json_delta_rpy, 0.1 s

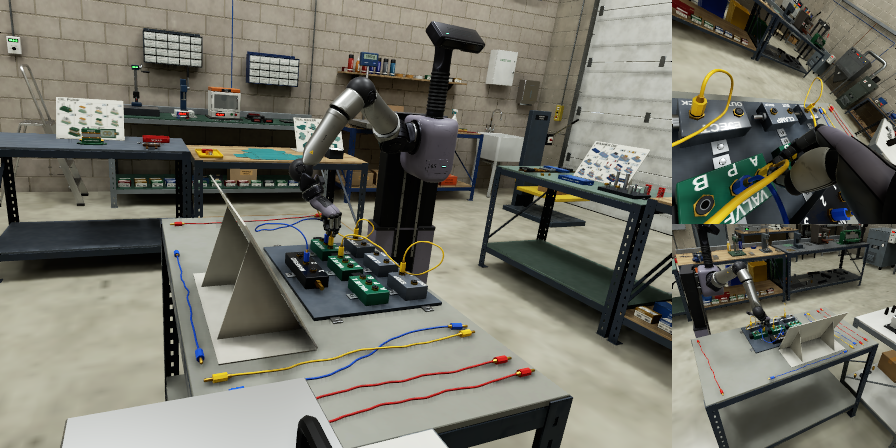R 350 -429 89, -10 13 -99, 79 61 0, 0, tips 13 31 104, 14 47 105, 5 36 61, -8 34 54. Base. Camera 1590 -775 503, -92 27 -29, 25 96 8

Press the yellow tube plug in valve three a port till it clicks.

{"arm": {"position": {"x": -0.8, "y": 0.7, "z": -6.6}, "grip": 0.01, "thumb": {"thumb_x": 1.3, "thumb_y": 8.1, "thumb_z": -3.0}, "index": {"index_x": 1.4, "index_y": -7.4, "index_z": -3.1}, "middle": {"middle_x": 0.0, "middle_y": 0.2, "middle_z": -1.0}, "ring": {"ring_x": 0.0, "ring_y": 0.9, "ring_z": -2.0}}}
